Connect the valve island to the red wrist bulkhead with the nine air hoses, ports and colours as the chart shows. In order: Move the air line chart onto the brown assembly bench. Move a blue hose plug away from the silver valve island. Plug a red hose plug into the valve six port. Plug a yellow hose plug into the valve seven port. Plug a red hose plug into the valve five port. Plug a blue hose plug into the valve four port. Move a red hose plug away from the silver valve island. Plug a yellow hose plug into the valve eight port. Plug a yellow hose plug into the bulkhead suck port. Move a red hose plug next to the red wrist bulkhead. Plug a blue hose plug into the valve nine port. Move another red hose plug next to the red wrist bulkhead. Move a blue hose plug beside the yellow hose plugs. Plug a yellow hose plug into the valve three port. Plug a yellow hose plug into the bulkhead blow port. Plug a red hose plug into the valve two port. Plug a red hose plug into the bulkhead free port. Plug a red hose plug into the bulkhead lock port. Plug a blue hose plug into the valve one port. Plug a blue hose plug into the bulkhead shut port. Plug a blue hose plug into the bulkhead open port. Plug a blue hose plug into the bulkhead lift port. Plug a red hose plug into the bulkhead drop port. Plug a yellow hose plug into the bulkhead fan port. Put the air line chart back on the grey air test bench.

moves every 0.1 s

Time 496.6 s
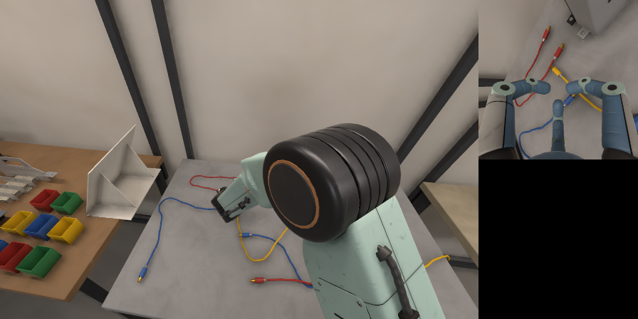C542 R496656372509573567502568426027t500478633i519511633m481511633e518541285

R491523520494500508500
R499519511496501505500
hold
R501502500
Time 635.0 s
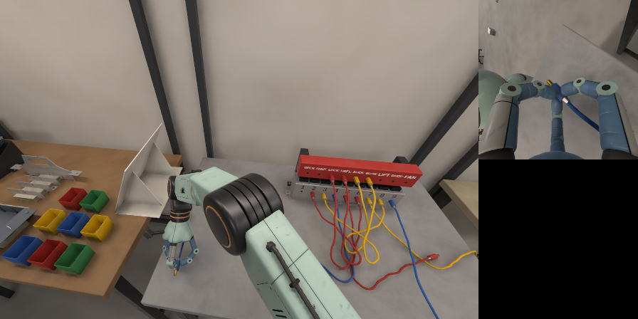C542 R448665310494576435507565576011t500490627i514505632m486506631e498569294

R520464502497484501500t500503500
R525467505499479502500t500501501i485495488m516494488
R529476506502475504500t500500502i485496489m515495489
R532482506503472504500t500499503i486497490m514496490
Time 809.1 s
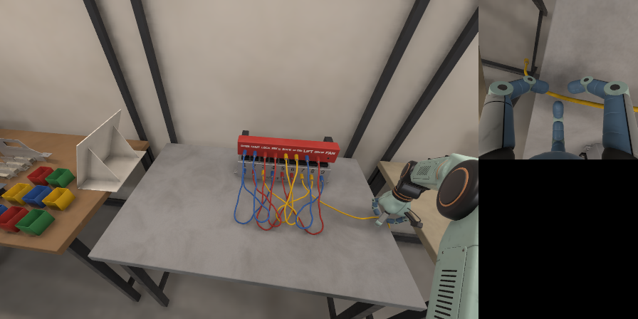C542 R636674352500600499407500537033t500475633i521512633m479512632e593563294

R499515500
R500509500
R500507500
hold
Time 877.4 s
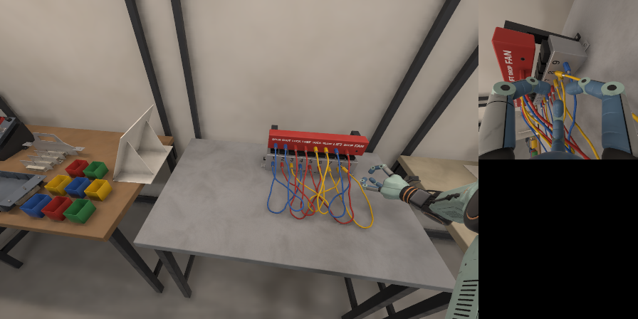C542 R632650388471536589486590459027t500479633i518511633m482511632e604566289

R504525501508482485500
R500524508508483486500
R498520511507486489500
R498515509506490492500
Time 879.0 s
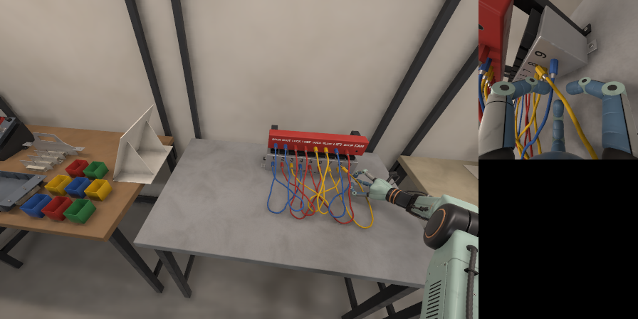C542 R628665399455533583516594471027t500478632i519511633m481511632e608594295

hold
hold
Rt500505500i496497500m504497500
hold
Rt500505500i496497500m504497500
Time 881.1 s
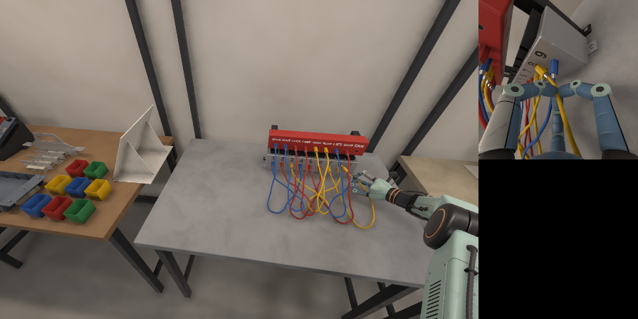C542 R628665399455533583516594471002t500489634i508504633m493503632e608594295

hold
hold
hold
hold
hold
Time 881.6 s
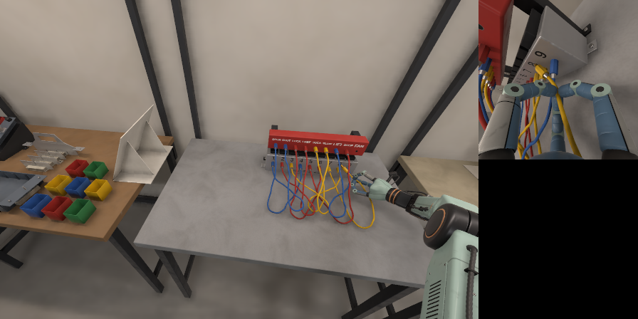C542 R628665399455533583516594471002t500489634i508504633m493503632e608594295

R501494498
R504487495
R507481490500502500500
R511479485500504500500
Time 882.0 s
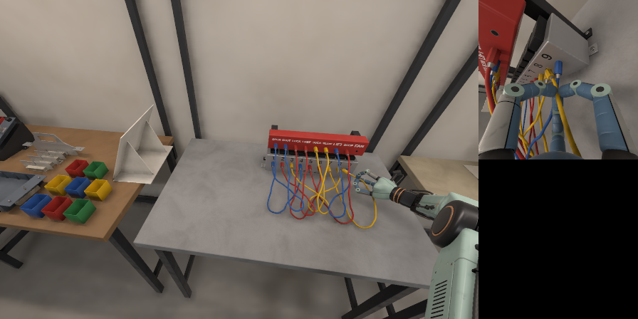C542 R630660396457533584516594471002t500490634i508504633m493503632e608588294

R515480482501508500500
R518486481500513500500
R519494481498519499500
R518503481496522499500
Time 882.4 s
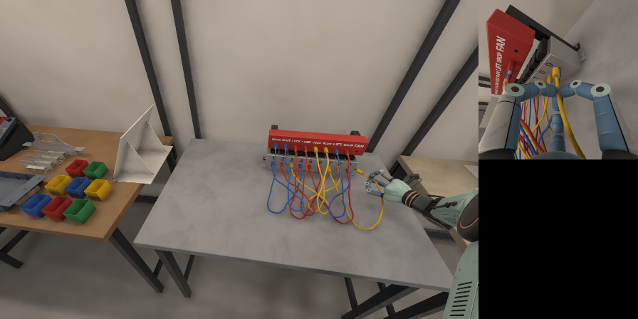C542 R636654389470533590511594469002t500490634i509504633m493503632e608573289

R518511481493522499500
R517517483491519499500
R512523487490516500500
R507527489489514500500
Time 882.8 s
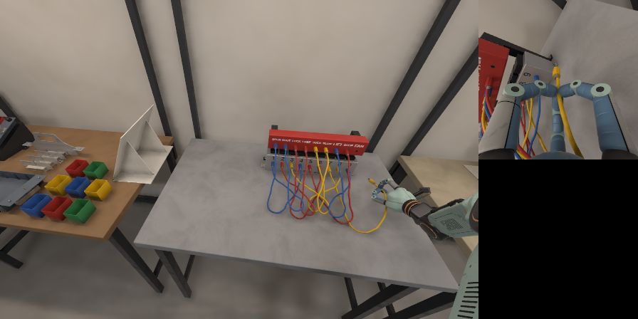C542 R645661381501544590499590456002t500490634i509504633m493503631e605566288

R503527490488511500500
R501524491488508500500
R500518493491504500500
R500513495494502500500
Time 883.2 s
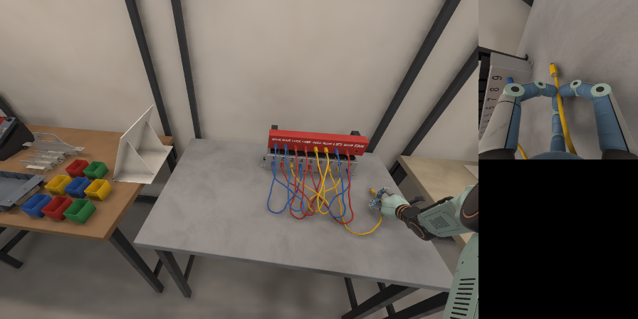C542 R646672376511558581493582443002t500490634i509504633m494503631e603566289

R500507498
hold
hold
hold
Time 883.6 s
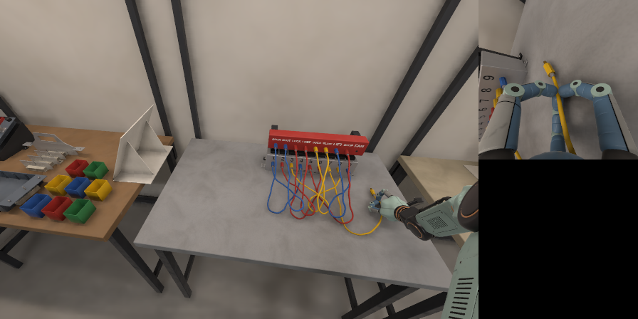C542 R646674376512560579492580441002t500490634i509504633m494503631e602567290

Rt500508494i489494492m508496494
Rt500500497i497499496m500501498
Rt500492499i507505499m491506501
Rt500489500i510507500m488508502
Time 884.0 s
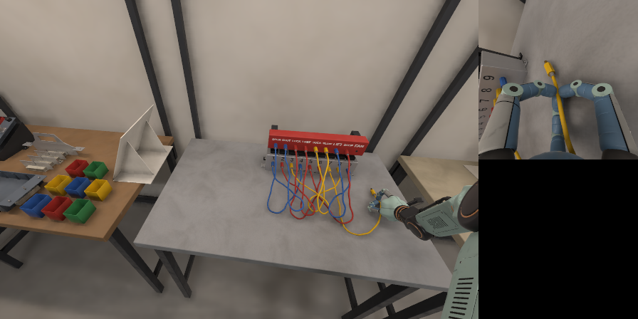C542 R646674376512560579492580441006t500488632i509505632m492504631e602567290

Rt500489500i511507500m488508502
Rt500494500i507504501m493504501
Rt500498500i503501501
hold
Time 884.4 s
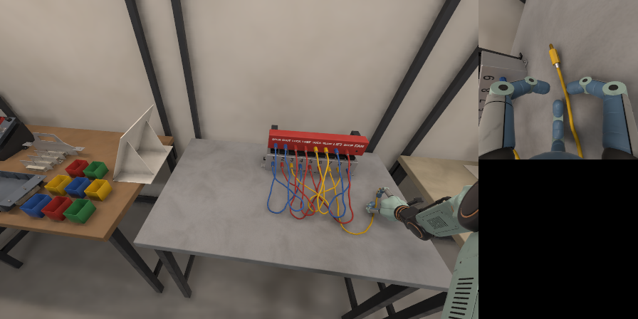C542 R646674376512560579492580441029t500478633i520511633m480511633e602567290

Rt500501500i500499500
hold
hold
Rm501500500
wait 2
R500497500499500501500
R500492500
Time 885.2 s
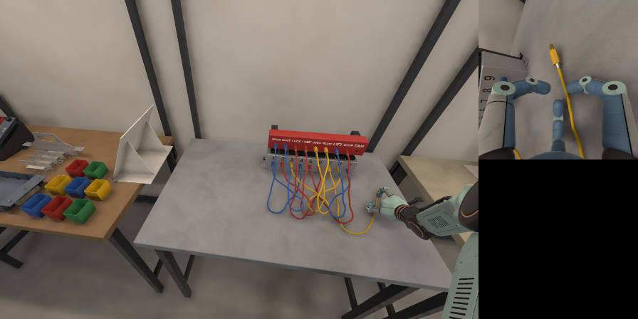C542 R646673376511561579492580440028t500478633i520511633m481511633e602566290

R500489501497501502500
R500489503492502505500
R500490505490504506500
R501493506489506504500
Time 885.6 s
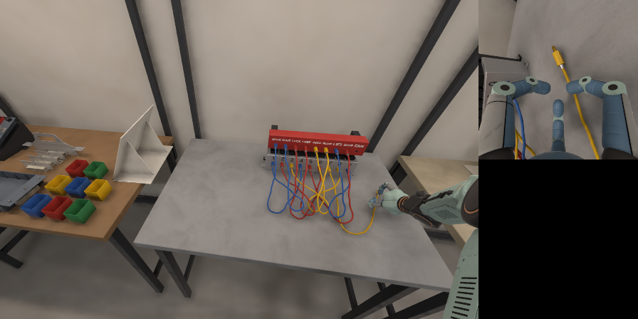C542 R646669377510570571483572432028t500478633i520511633m481511633e600562289

R501494508490507501500
R501495510491508500500
R501497509493507499500
R501498508496506498500
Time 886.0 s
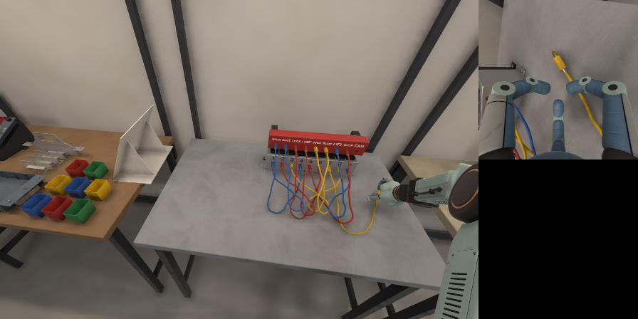C542 R647667381518577561476564427028t500478633i520511633m481511633e596561291

R502498506498505498500
hold
hold
hold
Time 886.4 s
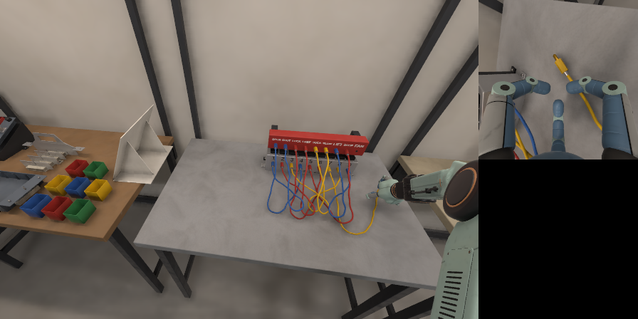C542 R648666382521578560475563427028t500478633i520511633m481511633e594561292

R504501506502504498500
R509503511505509496500
R510503512504513495500
R510502511502514495500
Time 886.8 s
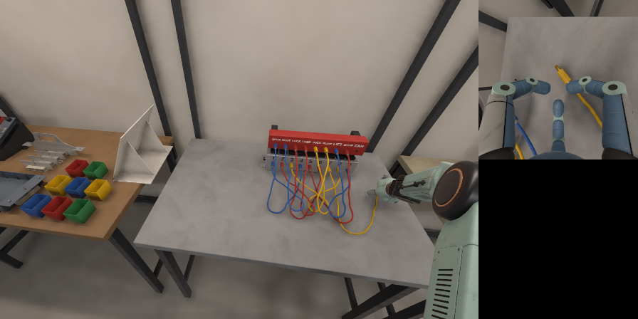C542 R652667386533573559468568434028t500478633i520511633m481511633e593564295

R509503510501513497500
R509503510500513499500
R509505510498512502500
R509508509497510505500e501518509
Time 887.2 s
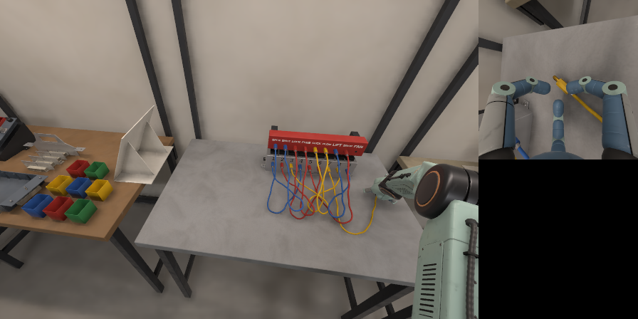C542 R656670390544574552457568441028t500478633i520511633m481511633e592571301

R508511512498507506500e502523505
R502522504498505506500
R502500504
R501510503
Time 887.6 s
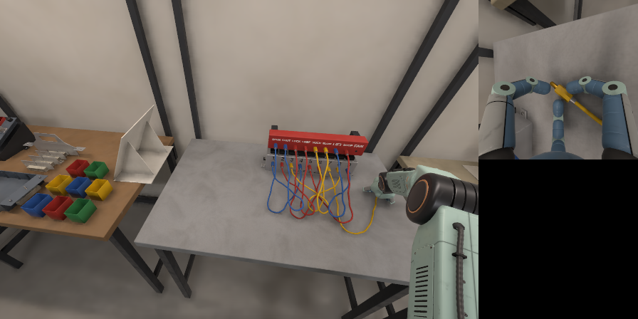C542 R657675391542577548449564442028t500478633i520511633m481511633e593577302

R502509504
Rm499501500
Ri499501500
hold
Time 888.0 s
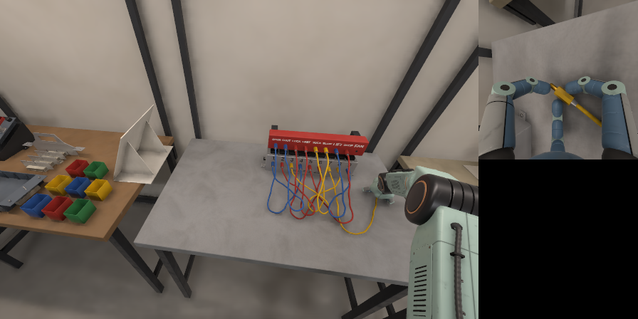C542 R657676392542577548449564442027t500478633i519510632m481509632e593578302

Rm500503501
Ri500502501
R500503499i500503501
R499500498m500503501
R499498497m500504501
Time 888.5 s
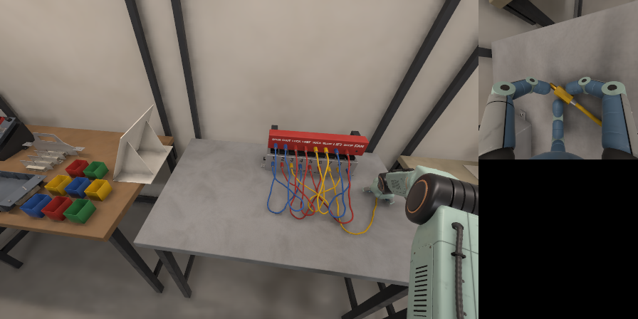C542 R657676391542577548449563442027t500478633i519511633m481510633e593577301

R498500496500498500500
R498502495500496500500i501500500
R499504497
R500506499i500499500m499501500
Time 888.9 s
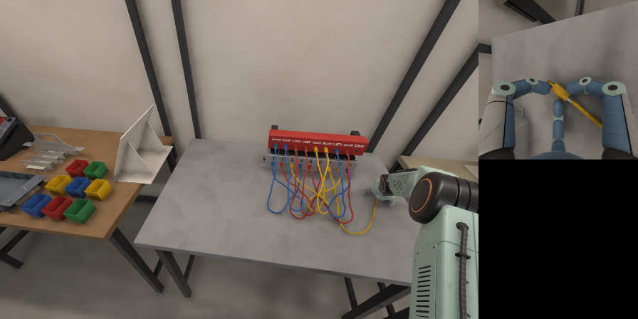C542 R656676390540577549452564440028t500478633i519511633m481511633e593576301

R500507499500499500500
R501507500
Rm499504501
hold
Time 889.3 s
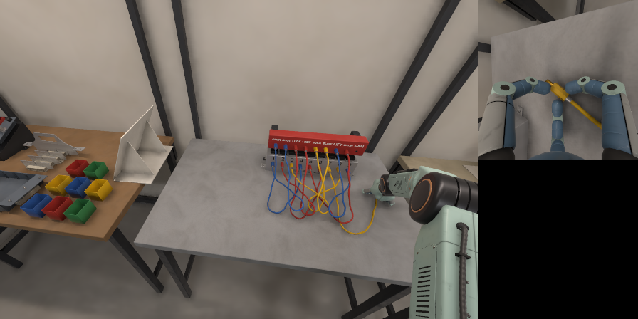C542 R656676390540577549452563440026t500478633i519509632m481509632e593576301

Ri501503500
Rm499505502
R501506500500500500500t500505500i496500501m504501501
Rm504500501
Rt500505500i496500501m504500501
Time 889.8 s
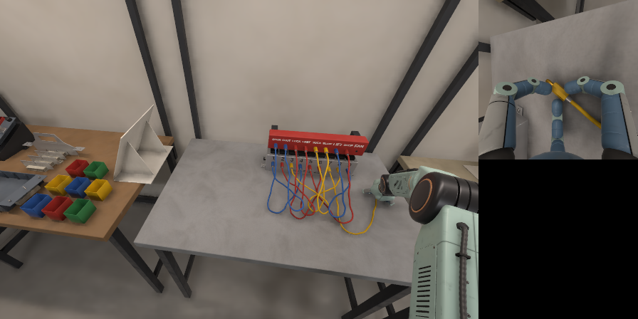C542 R656676390540577549452563439022t500482633i518508633m482508632e593576301

Rt500499500i499502500m501502500
Rt500506496i491497494m509497494
Rt500513491i482492487m518492487
Rt500516489i479490484m520491484
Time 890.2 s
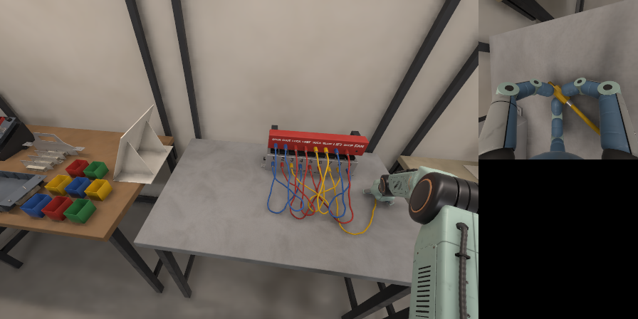C542 R656676390540578549452563439015t500484632i514506630m486506630e593576301

Rt500513491i482492488m518492488
Rt500511492i484493489m516494489
Rt500509494i485495491m514495491
Rt500506496i487496492m512496492
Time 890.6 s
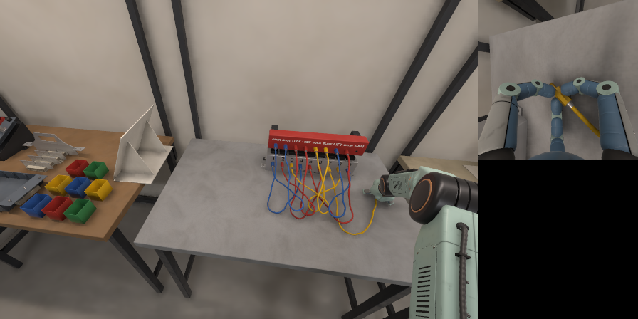C542 R656676389540577549452563439013t500487631i514505631m486505631e593576301

R502501501t500505497i489498494m511498494
R502498501t500503498i490499495m509499495
R502494501i491499495
R501489500t500501499i492499496m507499496
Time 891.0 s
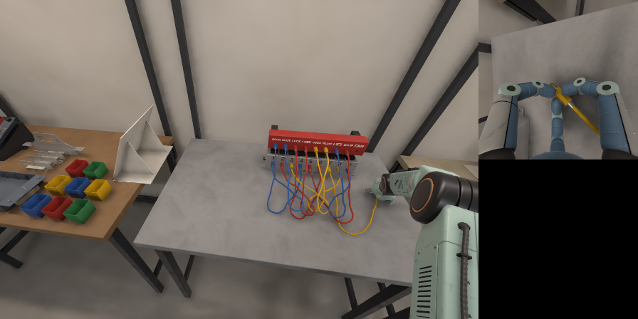C542 R656675389540577549452563439013t500487631i514506631m486506631e593575300

R501486500i493500497m507500497
R501486500t500499500i494500497m506500497
R500491500
Rt500499501
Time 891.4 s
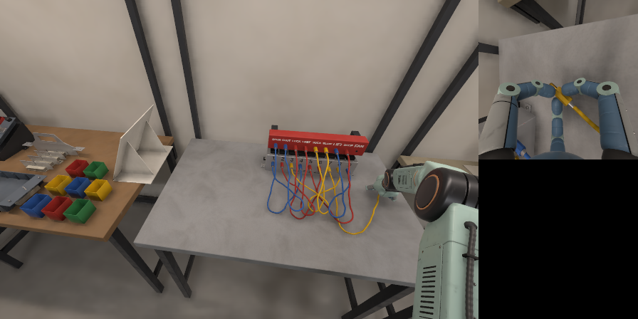C542 R656670390540577549452563440014t500487630i514506632m486506631e592572299

R500500500t500501500i495499497m505499497
Rt500501499
R500501500
R500507500
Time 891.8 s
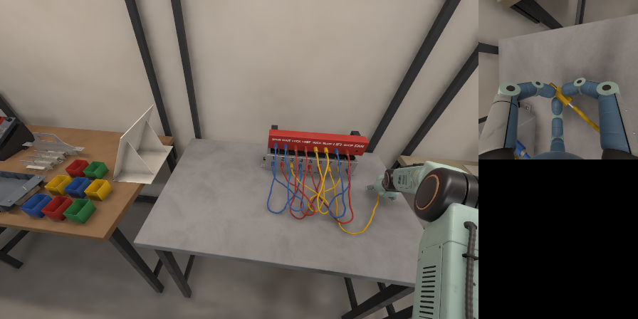C542 R656670390540577549452563439013t500487630i514506632m486506631e592572299

R500513500m506499497
R500513500i494499496
R500510500
R500508500
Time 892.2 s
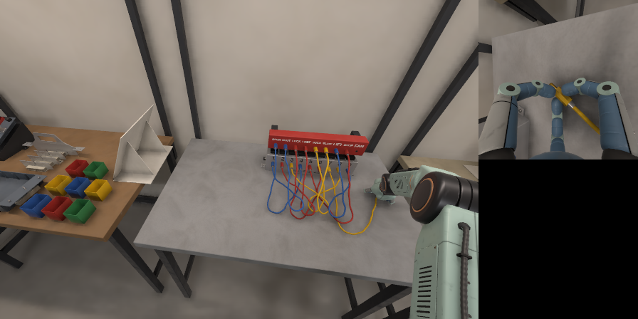C542 R656676390540577549452563440013t500487630i514506631m486506631e593575300

R500505500m506499496
R500502500t500501500i494498496
Rm507499496
Ri493498496
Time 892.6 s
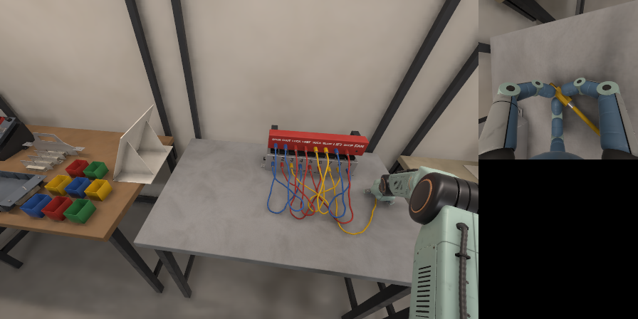C542 R656676390540577549452563439013t500487630i514506631m486506631e593576301

hold
Ri495499497m505499497
R500501500t500501500i498500499m502500499
Rt500499500i501501500m499501500
Rt500496500i503502500m497502500
Ri504502500m496502500
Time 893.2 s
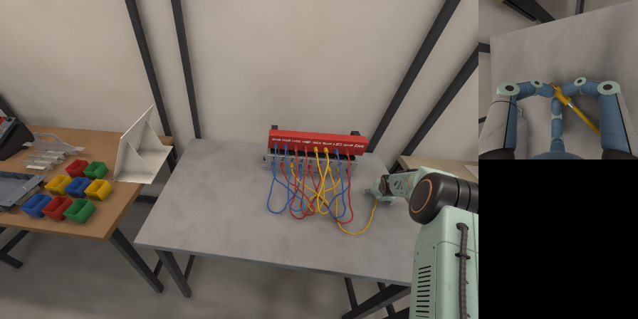C542 R656676390540577549452563439016t500484630i515506631m485506631e593576301

Rt500497500
Ri502502501m498502501
Ri502502501m498502501
hold
Ri502502501m498503501
Ri501502501
Ri501503501
Rm499503501
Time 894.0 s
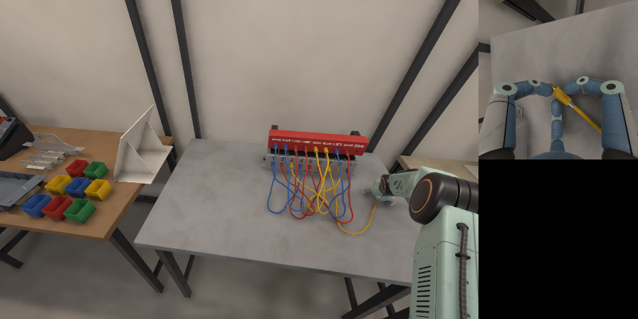C542 R656676390540577549452563439022t500482630i518508631m482508631e593576301

hold
hold
R499500498t500497501i503504501m497505502
R498499497t500496502i503505502m497506503
R497499496i503506502m497506502
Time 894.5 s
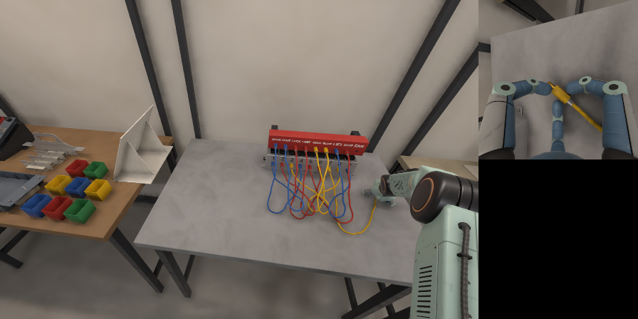C542 R656676389540577549452563440028t500479632i520511632m480511633e593575300

R496500494t500498501m498505502
R497503496
R499505499t500499500
R500507500i500502501
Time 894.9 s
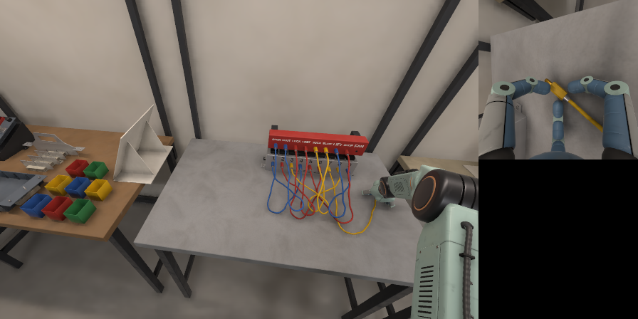C542 R655676388540577550452564440031t500478632i521512633m479512633e593573300

R500508500
Ri499503501
Rm500505501
Ri498505501
Rm500506501
Rm500507501
Ri497506501
Rt500504500i494501500m505502501
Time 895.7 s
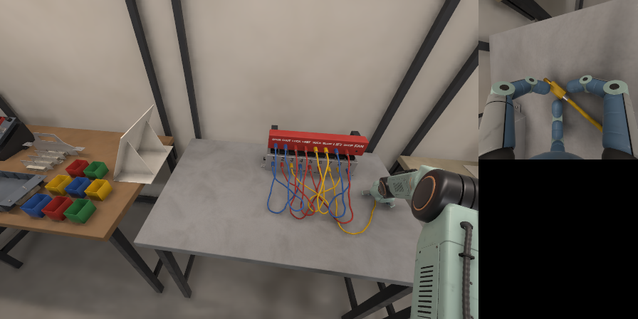C542 R654676387540577549452563439030t500478632i522510633m480510632e593573300

Ri494500500m505500500
Rt500504500i494499499m505500500
Rt500503500i495499500m505500500
Rt500503500i495500500m505500500
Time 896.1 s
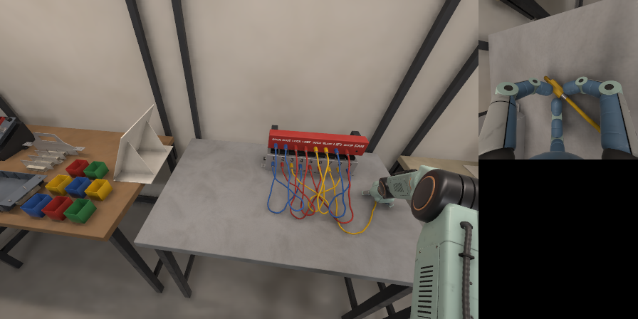C542 R654676387540578549452563439019t500483632i516506632m484506632e593573300

Rt500500499i497501499m503501499
Rt500502498i495500498m505500498
Rt500503498i495500498
Rm504500499
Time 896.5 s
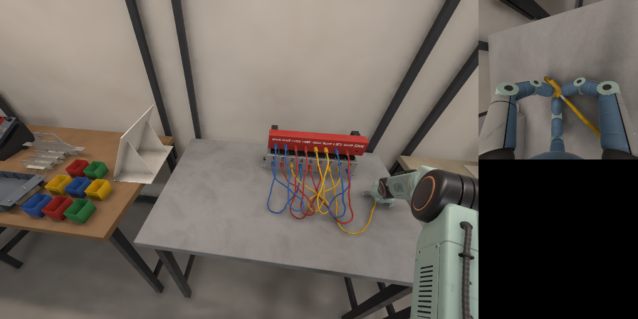C542 R654677387540578549452563439015t500484631i514505631m486505631e593573300

Ri495500498m505500498
Rt500502500i494499498m506500498
R503502502i493499497m507499497
R503498502t500503499i492498496m508499496
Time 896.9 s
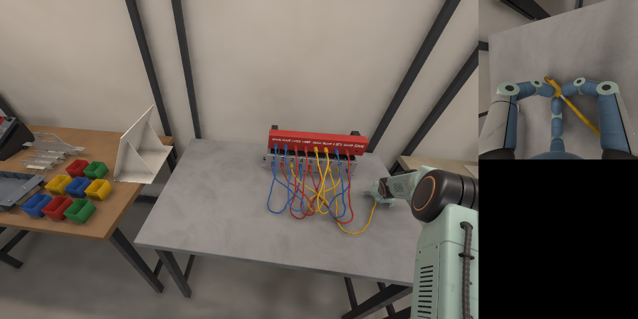C542 R655676387540578549452563439014t500486631i514506632m486505631e593573300

R502494502i492498495m509498495
R501489501i491497494
R500486500t500502499i490497493m510497493
R500486499t500501500i490497494m509498495
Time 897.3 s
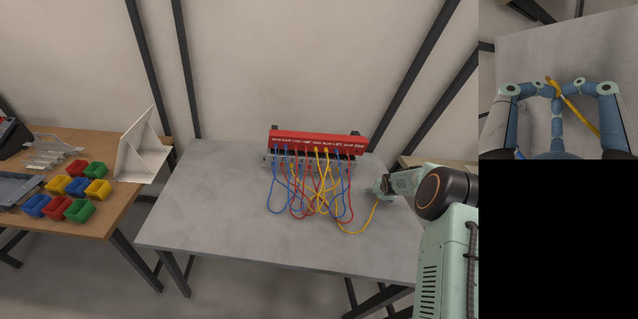C542 R655672387540577549452563440013t500487630i514506632m486505631e592571299

R500491500t500500501i491498495m509499495
Rt500499501i492499495m508500495
Rt500499501m508500496
Rt500498501i493499496m507500496
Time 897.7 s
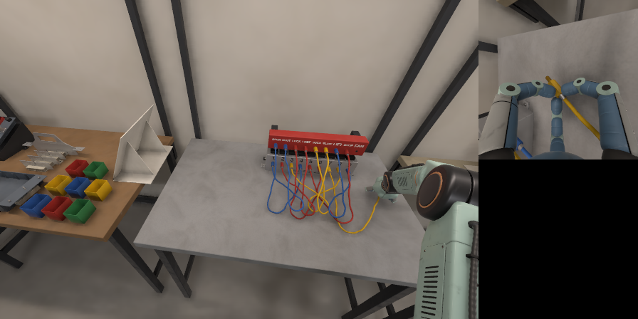C542 R655670387540577549452563440013t500487630i514506632m486505631e592569299

Ri493500496
R500501500t500499501m507501496
R500507500t500501499i495499497m505500497
R500513500i494499497m506499497
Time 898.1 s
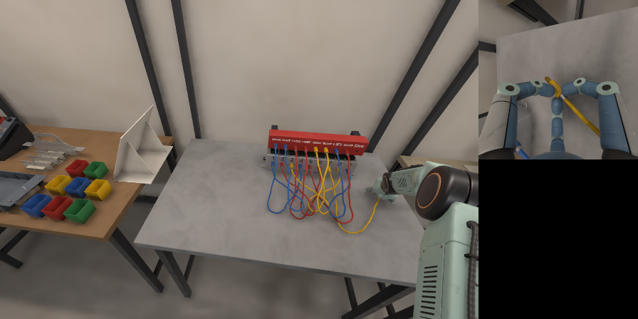C542 R655672387540577549452563439014t500486631i514506632m486506631e592570299

R500513500t500502499
R500510500
R500507499m507499497
R500504499
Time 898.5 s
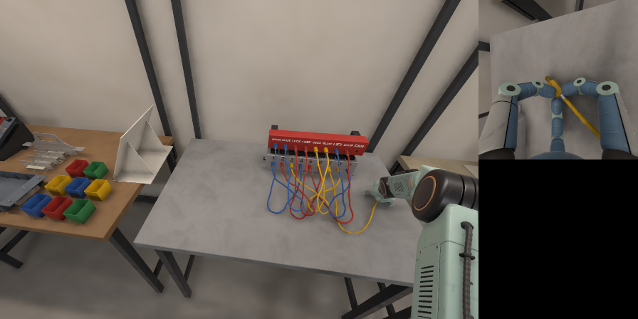C542 R655676387540577549452563439013t500487630i514506632m486506632e593573300

R500502500m506499497
R500501500
Rt500499501m505499497
hold
Ri496499498m504499498
Rt500501500i499500499m501500499
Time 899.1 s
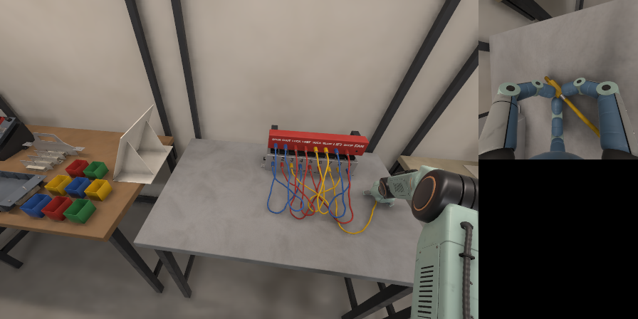C542 R655676387540577549452563440013t500487630i514506632m486506632e593573300

Rt500499500i501501500m499501500
Rt500498500i503502500m498502500
hold
Ri502501500m498501500
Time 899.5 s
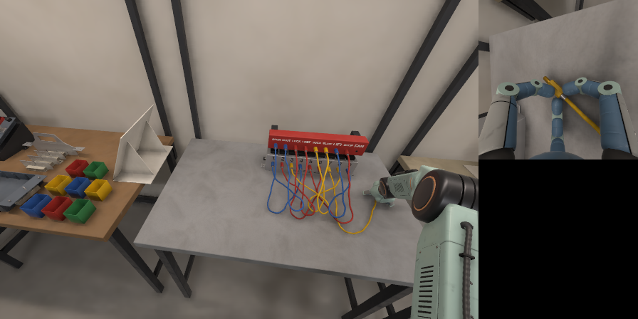C542 R655676387540577549452563440016t500485630i515507632m485506632e593573300

hold
R500500500
hold
R501499501
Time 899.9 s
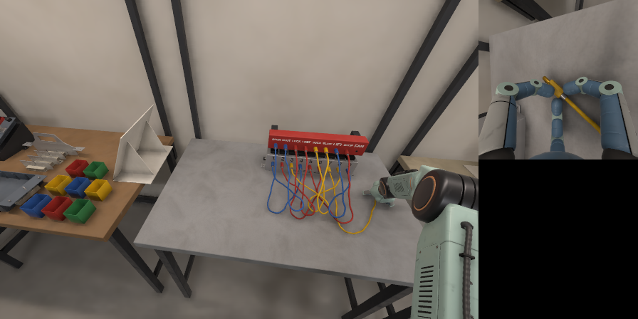C542 R655676387540577549452563439018t500485630i517507632m484507632e593573300

R502499502
R502500502t500498501i500501501m500501501
R502501502m500502501
R502502502t500497502i500502501
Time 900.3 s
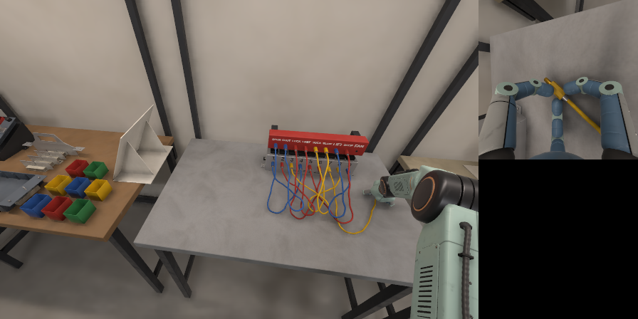C542 R655676388540577549452563439020t500483631i517508632m484508632e593574300

R501504501
R500504500m500502500
hold
hold
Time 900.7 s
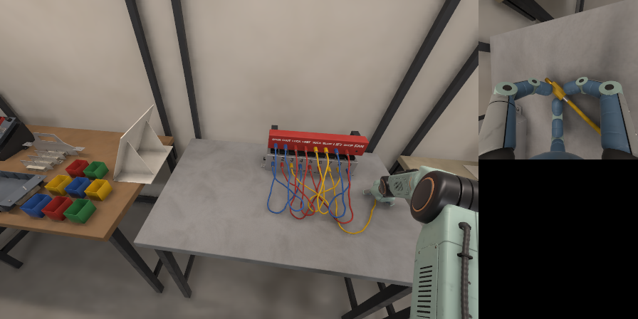C542 R656676388540577549452564440020t500482632i517508632m484508632e593575300

Ri499503500
R501504500t500501500i497501499m502501500
R501505500t500506497i491497495m508497496
Rt500512493i484493489m515493490
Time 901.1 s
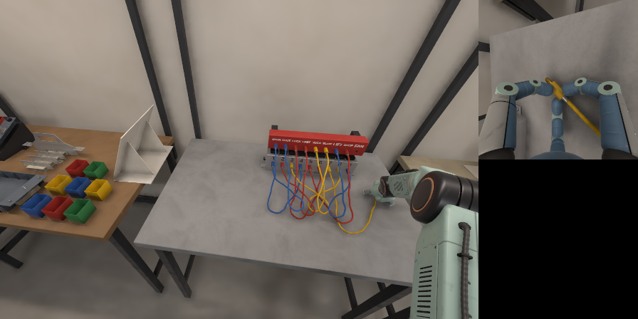C542 R656676388540577549452563439017t500483632i515507631m485506631e593575301

Rt500513491i483492487m517492487
R501503501t500509495i483493488m517494488
R501500501t500504500i485494489m516494489
R501496501t500499504i485495490m515496490
